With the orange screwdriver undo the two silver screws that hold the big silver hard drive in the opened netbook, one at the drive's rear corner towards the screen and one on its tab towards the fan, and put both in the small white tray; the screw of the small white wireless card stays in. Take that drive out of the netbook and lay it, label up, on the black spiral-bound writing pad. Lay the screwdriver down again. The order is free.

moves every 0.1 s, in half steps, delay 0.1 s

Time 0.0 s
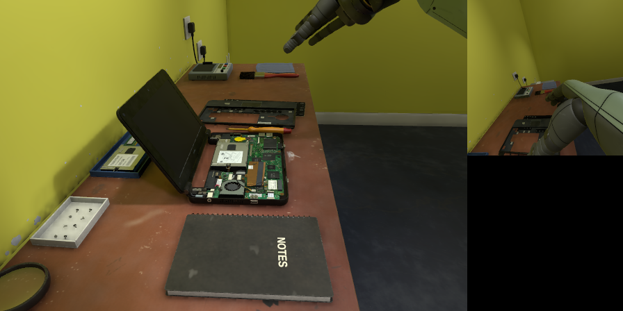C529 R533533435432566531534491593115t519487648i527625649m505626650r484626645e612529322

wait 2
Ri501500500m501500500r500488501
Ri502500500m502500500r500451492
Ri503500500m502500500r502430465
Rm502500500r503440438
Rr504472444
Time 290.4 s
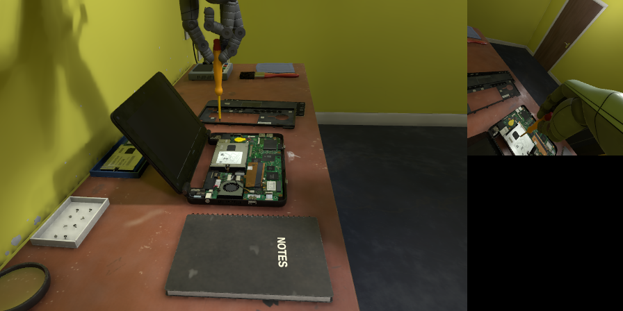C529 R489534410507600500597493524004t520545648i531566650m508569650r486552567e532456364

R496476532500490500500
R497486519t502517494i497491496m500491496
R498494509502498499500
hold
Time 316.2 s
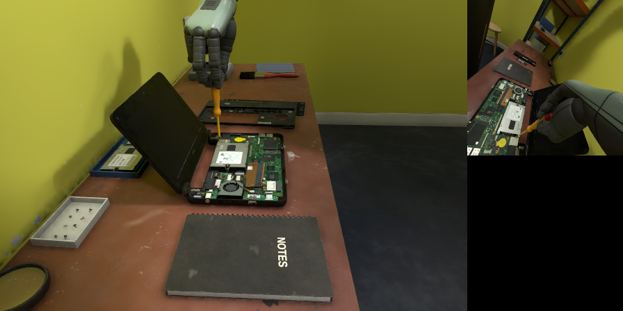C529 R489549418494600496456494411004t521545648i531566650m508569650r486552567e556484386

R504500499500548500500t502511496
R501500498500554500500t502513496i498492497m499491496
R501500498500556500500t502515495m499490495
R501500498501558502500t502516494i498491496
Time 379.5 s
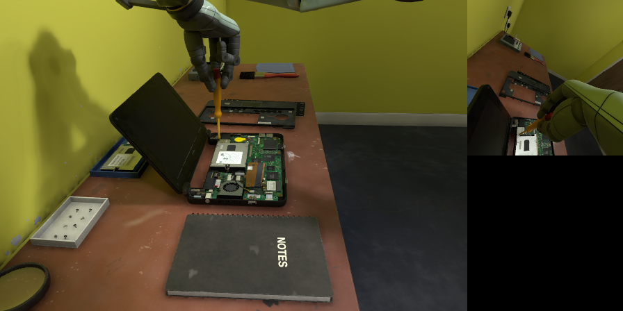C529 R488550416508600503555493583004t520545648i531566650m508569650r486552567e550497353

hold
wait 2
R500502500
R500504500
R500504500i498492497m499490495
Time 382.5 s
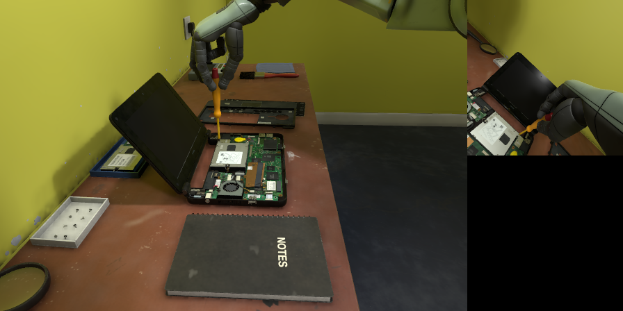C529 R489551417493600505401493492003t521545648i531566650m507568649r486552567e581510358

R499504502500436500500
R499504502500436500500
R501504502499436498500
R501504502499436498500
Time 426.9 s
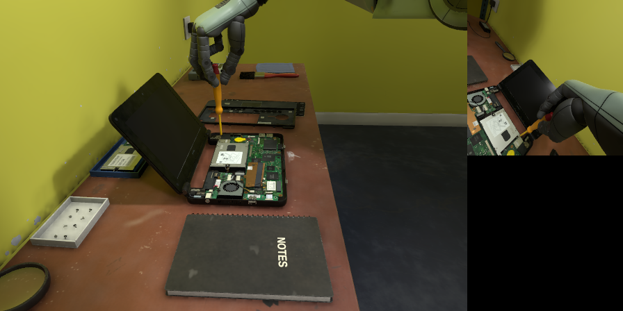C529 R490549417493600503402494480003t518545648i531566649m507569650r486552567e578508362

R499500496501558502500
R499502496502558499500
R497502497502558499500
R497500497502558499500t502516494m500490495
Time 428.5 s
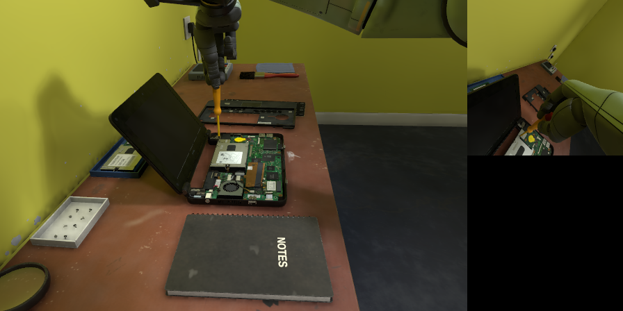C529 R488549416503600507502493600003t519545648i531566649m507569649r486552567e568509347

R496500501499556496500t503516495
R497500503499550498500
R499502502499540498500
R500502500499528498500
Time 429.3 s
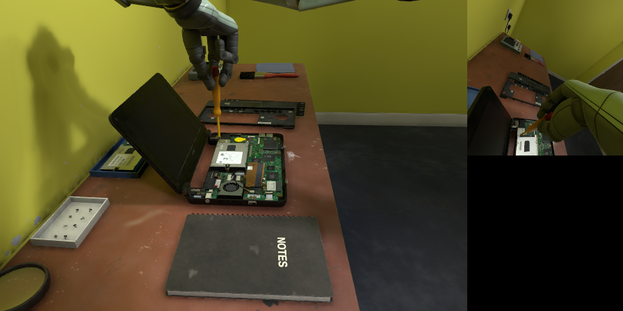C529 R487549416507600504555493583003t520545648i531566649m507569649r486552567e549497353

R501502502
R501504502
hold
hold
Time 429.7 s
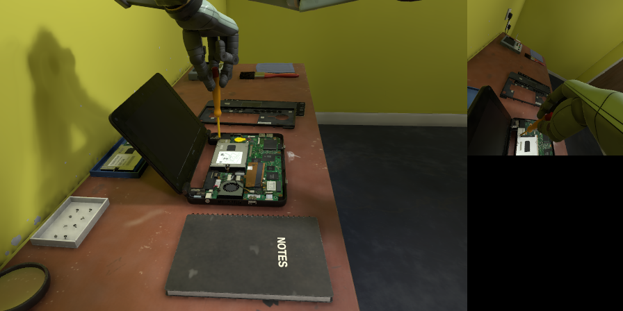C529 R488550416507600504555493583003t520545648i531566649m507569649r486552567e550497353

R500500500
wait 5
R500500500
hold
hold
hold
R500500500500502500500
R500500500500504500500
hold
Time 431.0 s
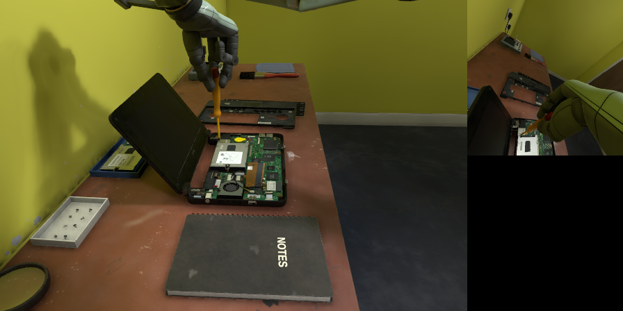C529 R487550417507600504555493583003t520545648i531566649m507569649r486552567e549497353

hold
hold
hold
Rt503517494i497491497
hold
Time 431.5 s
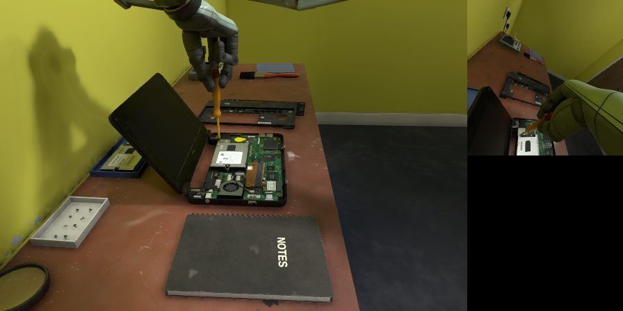C529 R487550417507600504556493583003t520545648i531566650m507569649r486552567e549497353

hold
Rt503514495i498492497m500492497
R500498500500502500500t503511496i499494497m501494497
Rm501493497
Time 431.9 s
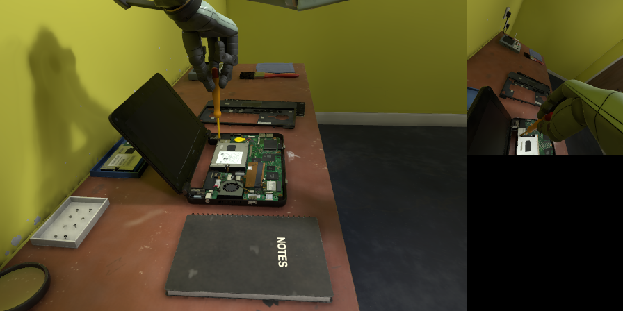C529 R487550417507600504556493582004t520545648i530566650m507569650r486552567e549497353

R500500500
Rt502511496i498493498
R500500500
hold
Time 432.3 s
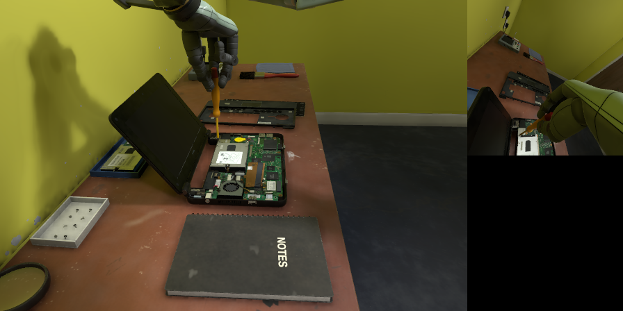C529 R487550417508600504557493582004t521545648i531567650m508569650r486552567e549496353

hold
R502500499
R504500501
hold
hold
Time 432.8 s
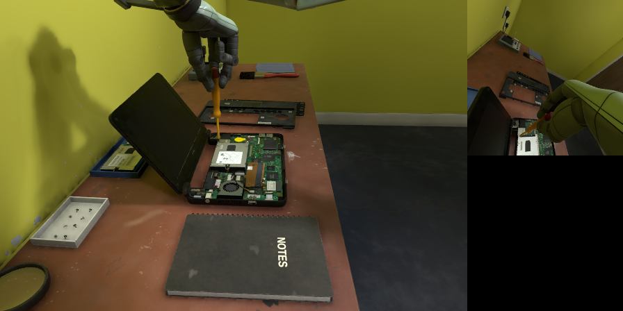C529 R488550417507600504557493582004t521545648i531566650m508569650r486552567e549496353

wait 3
R500498500
R501498502
hold
hold
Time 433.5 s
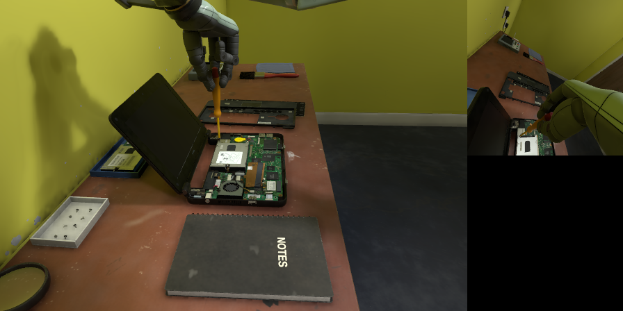C529 R488550417507600504557493582004t521545648i531566650m508569650r486552567e549496354

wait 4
R499500498500498500500
hold
hold
hold
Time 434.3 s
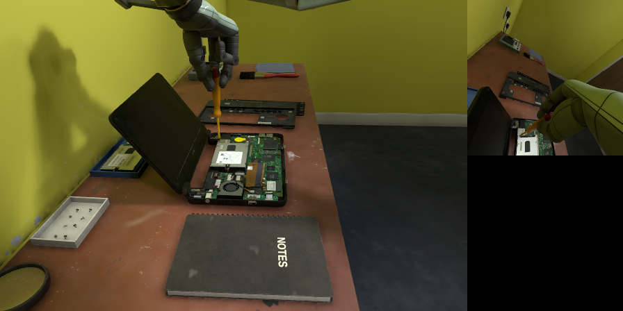C529 R488550417507600504556493583004t521545648i531566650m508569650r486552567e549497353

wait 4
R501500502
hold
hold
Rt500511496
hold
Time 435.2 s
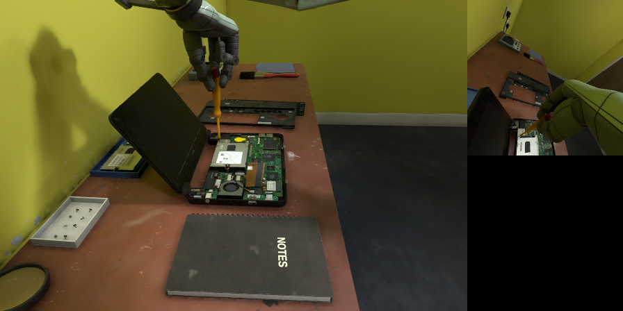C529 R488550417507600504556493583004t521545648i531566650m508569650r486552567e549497353

hold
R500498500500498500500
hold
R501500498500498500500
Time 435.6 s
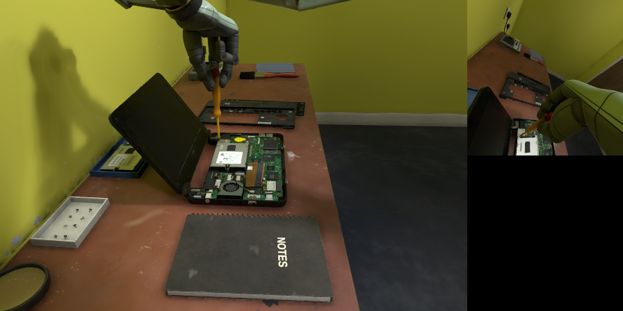C529 R488550417507600504555493583004t520545648i531566650m508569650r486552567e549497353

hold
R500500500
hold
hold
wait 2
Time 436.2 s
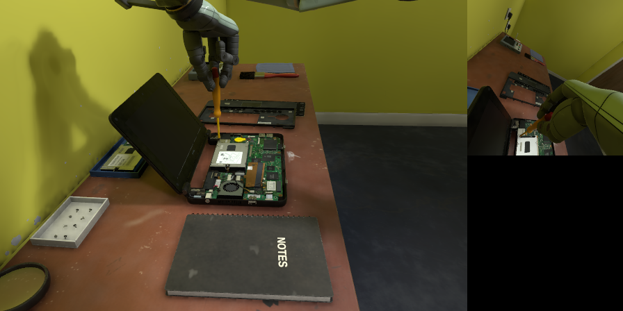C529 R488550417507600504555493583004t520545648i531566650m508569650r486552567e549497353

hold
R501500502
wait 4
R500502500
R500504500
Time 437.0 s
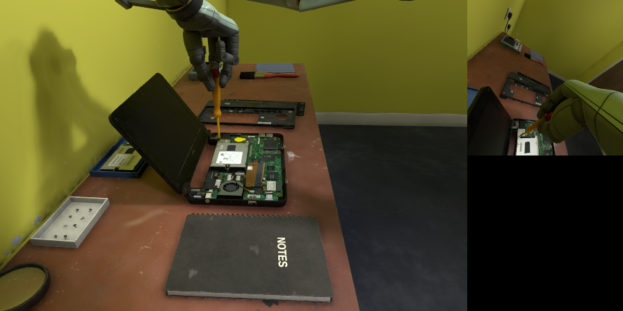C529 R488550417507600504555493583004t520545648i531566650m508569650r486552567e549497353

R500504500
hold
Rt502513496i498493497m499492497
Rt502515495i498492497m499491496
Rt502517495i497491497m499490496
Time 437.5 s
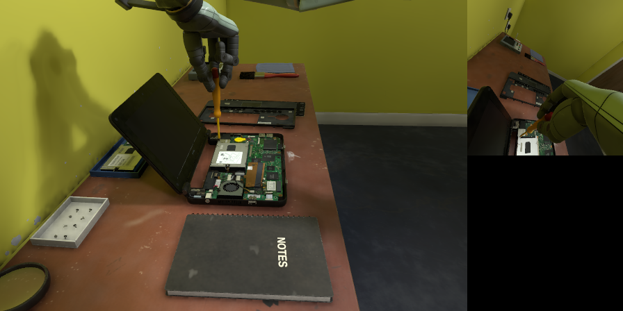C529 R488551417507600504555493583004t520545648i531566650m508569649r486552567e549497353

hold
R502502499498498501500
R501504498500486500500i498491496
R501504498500472500500
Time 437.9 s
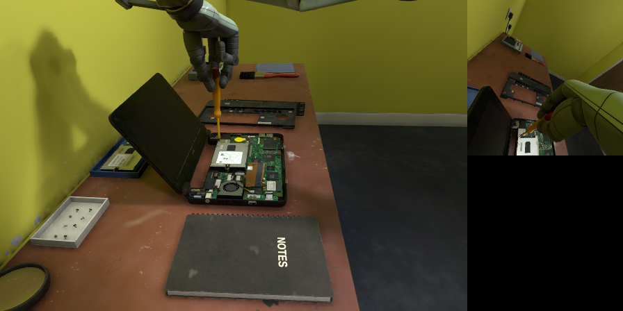C529 R487550417507600504553493584003t520545648i530566650m507569650r486552567e550497353

R503504497500456500500
R503504497500444500500
R503504497500438500500
R503504497500438500500
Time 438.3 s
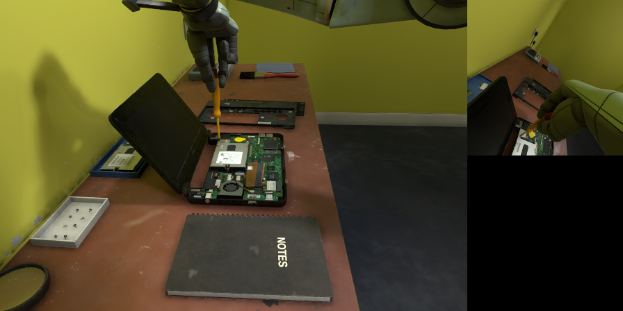C529 R487551417506600506520493598003t521545648i531567650m507568650r486552567e559504349

R503504497500438500500
R504504499500436500500
R504504499500436500500
R506504498501438502500
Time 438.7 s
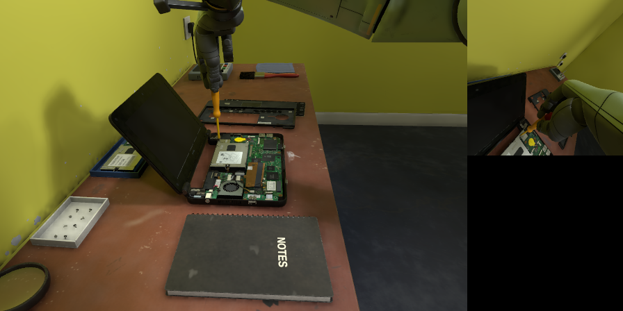C529 R488550416503600508473493596003t521545648i531567650m507568650r486552567e572510346

R506504498501438502500
R504504499500438500500
R504504499500440500500t500516494
R504504501499440502500
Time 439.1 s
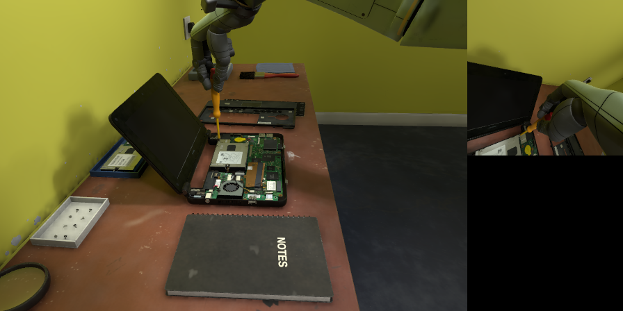C529 R488550416499600509433493574003t521545648i531567650m507568650r486552567e582513345

R504504501499440502500
R504504501500440500500
R504504501500438500500
R504504501498438501500
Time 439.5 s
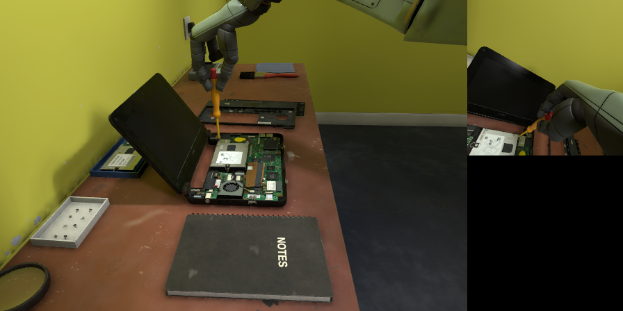C529 R489550416496600508407493537003t521545648i531567650m507568649r486552567e584513348

R505504503498438501500
R505504503498436499500t499516494i497490496m500492496
R503504503498436499500
R502504501498436501500
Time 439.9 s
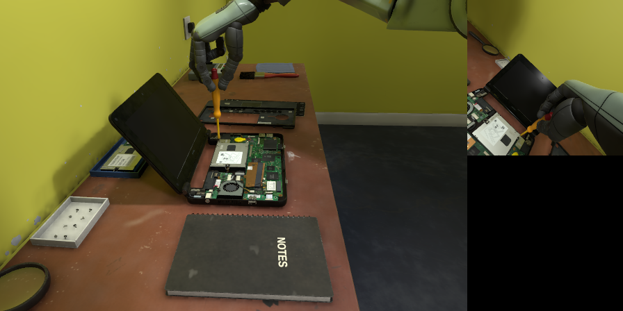C529 R489551416493600505401493490003t521545648i531567650m507568649r486552567e581510357

R502504501498438501500
R503504503499438498500
R503502503499436498500
R503502503498436499500
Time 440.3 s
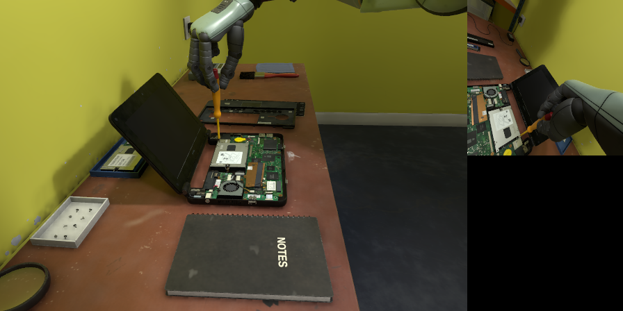C529 R489551417491600501416494446003t521545648i530567650m507568649r486552567e573503369

R501504504498436499500t498516494
R501502502499438498500
R500502500499446498500
R501502502499460498500
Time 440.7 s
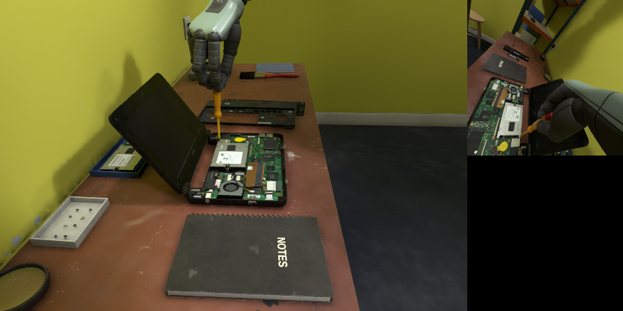C529 R490551417492600497450493414003t521545648i530567650m507568649r486552567e562491382

R501502502500476500500
hold
hold
hold
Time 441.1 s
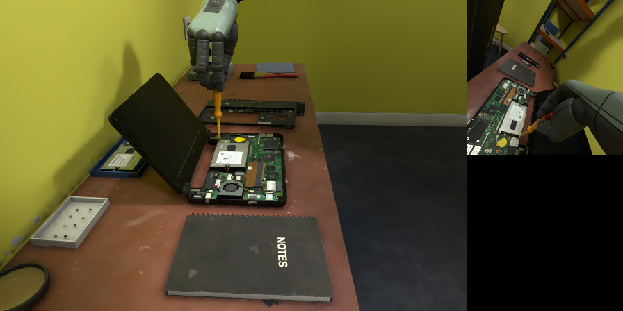C529 R490551417492600496463493407003t521545648i530567650m507568649r486552567e557485386

R500498500
R500492500499502498500
R500490500499506498500
R500492500500514500500
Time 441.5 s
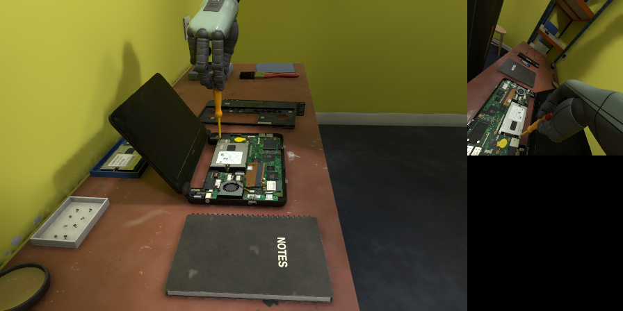C529 R490550417493600496462493408003t520546648i530567650m507569650r486552567e557485386

R500494500500526500500
R500496500500538500500
R502498499500550500500
R501500498498556501500
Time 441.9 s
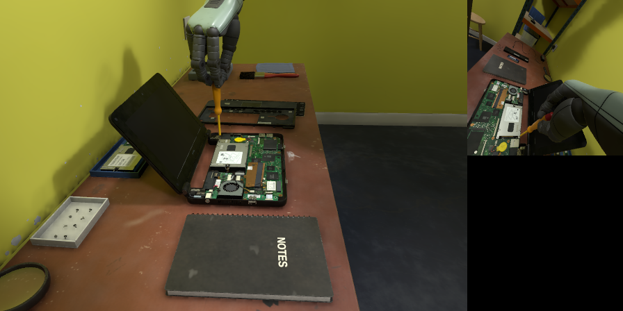C529 R490549417493600497442494419003t519546648i530567650m507569650r486552567e562491382

R499500496499558502500
R499500498501558502500
R501502498501558502500
R499502498500560500500
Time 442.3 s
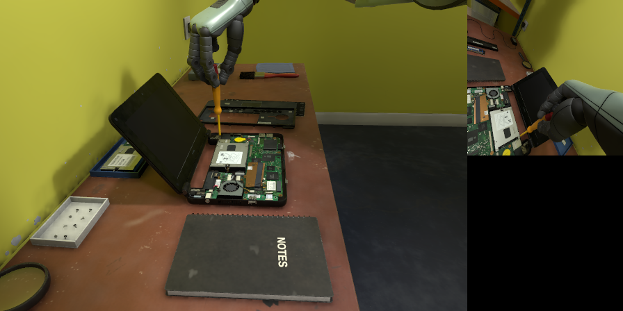C529 R490548417492600500412493452003t519546648i530567650m507569650r486552567e572502372

R499500496500560500500
R499500496501558502500
R499502498501558502500
R499500498502558499500
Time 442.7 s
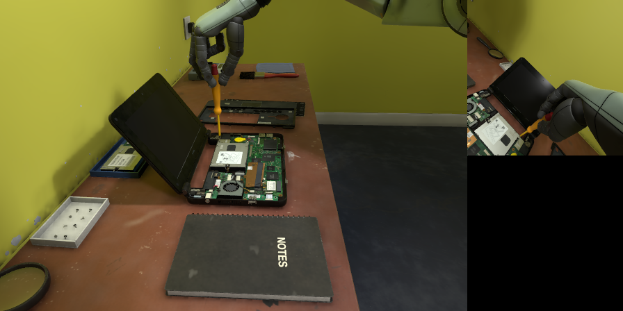C529 R489549417492600503400492496003t519546648i530567650m507569650r486552567e580509360

R497500497502560499500
R497500497502560499500
R497502497502558499500
R498502499502558499500
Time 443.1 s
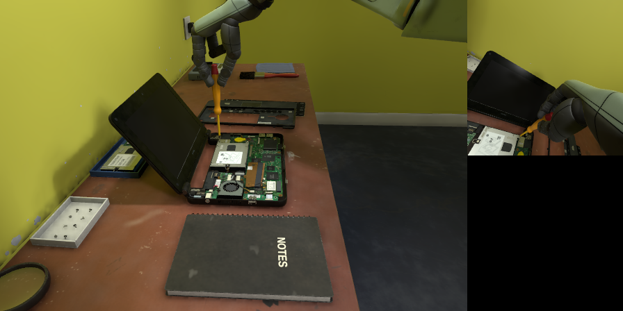C529 R489548416494600506409493540003t519546648i530567650m507569650r486552567e584513350

R498500499502560499500
R496500499502560499500
R496502499502558499500
R496502499499558498500
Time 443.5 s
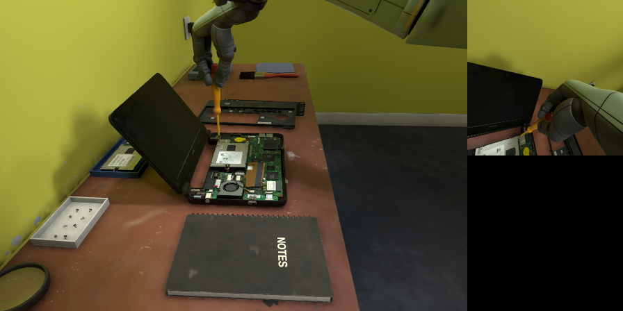C529 R489548416497600508436492576003t519546648i530567650m507569650r486552567e584514345

R496500501499560498500
R496500501501560498500
R496500501501560498500
R496500501499560498500
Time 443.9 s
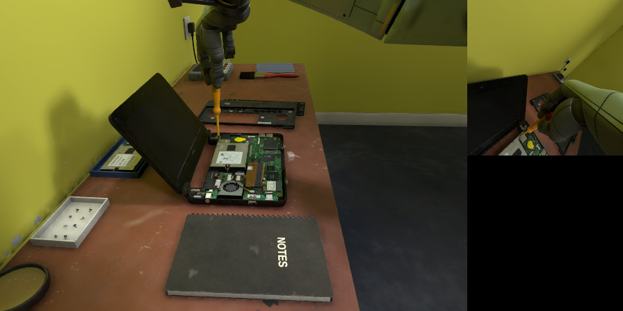C529 R488549416500600509476492597003t519546648i530567650m507569650r486552567e576512345

R496500501499558498500
R498500501499558496500
R498500501499560496500
R496500501499558498500
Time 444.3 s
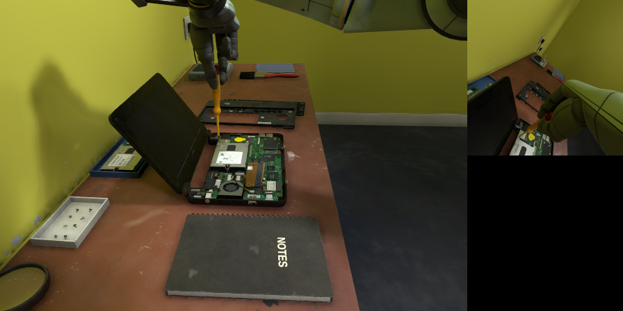C529 R488549416504600507521492598003t519546648i530567650m507569650r486552567e564507348

R496500501499552498500
R499500502499544498500
R501500502499530498500
R502502501499518498500
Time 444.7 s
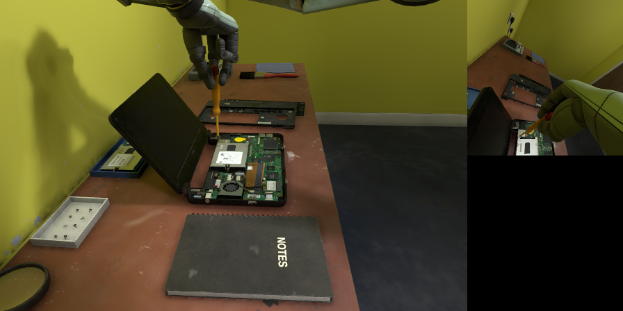C529 R487549417507600505555492583003t519546648i530567650m507569650r486552567e551498352

hold
R502500499498502501500
hold
hold
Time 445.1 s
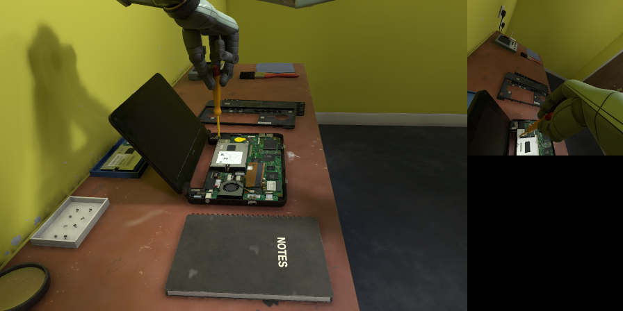C529 R488549417507600504559492580003t519546648i530567650m507569650r486552567e548496354

hold
R499502498
R499506498
hold
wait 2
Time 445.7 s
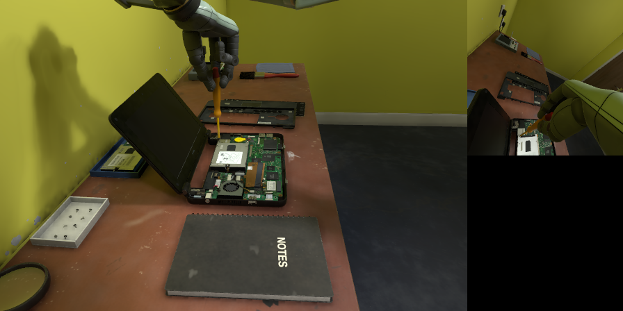C529 R488550417507600504559492580003t519546648i530567650m507569650r486552567e548496354

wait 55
Rt501515495
hold
hold
hold
R502500499500498500500
hold
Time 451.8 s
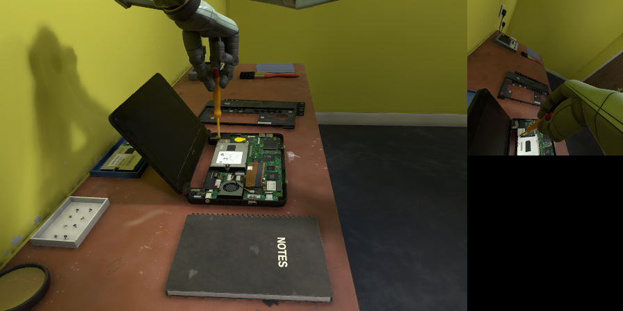C529 R488550417507600504559492580004t519545648i530567650m507569650r486552567e548496354

hold
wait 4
R498498501
hold
hold
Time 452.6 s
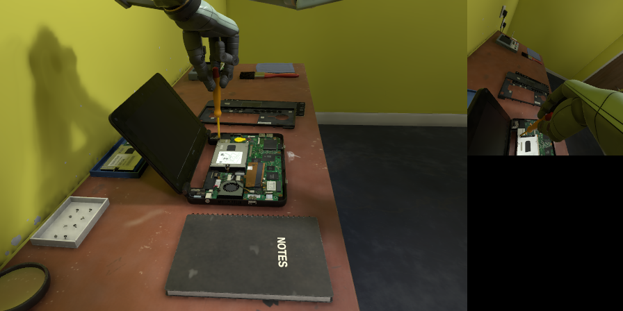C529 R487550417507600504558492581004t519545648i530567650m507569650r486552567e548496354

hold
hold
hold
R502500499
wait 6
R499500498
hold
hold
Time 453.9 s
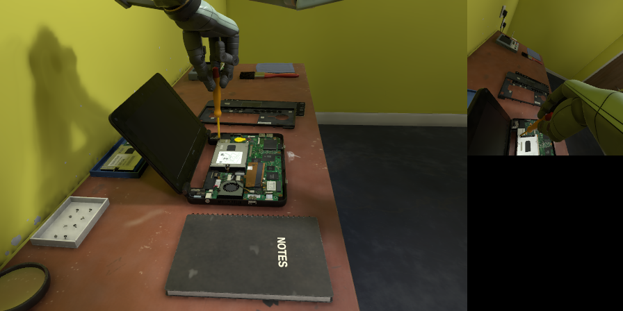C529 R488550416507600504558492581004t519545648i530567650m507569650r486552567e548496353

hold
hold
hold
hold
hold
R501500502
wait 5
R502498499
hold
hold
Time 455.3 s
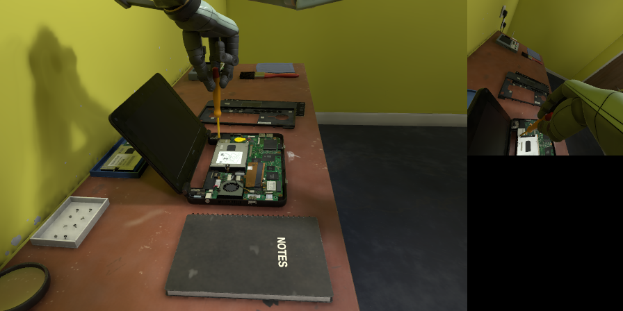C529 R488550417507600504558492581004t519545648i530567650m507569650r486552567e549496353

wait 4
R499500498
hold
hold
hold
Ri498491497m500490495
hold
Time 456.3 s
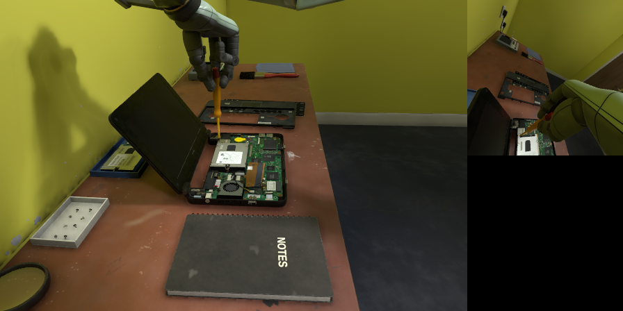C529 R488550416507600504558492581004t519545648i530567650m507569650r486552567e549496353

hold
R500500500
hold
R501500502
hold
R500500500
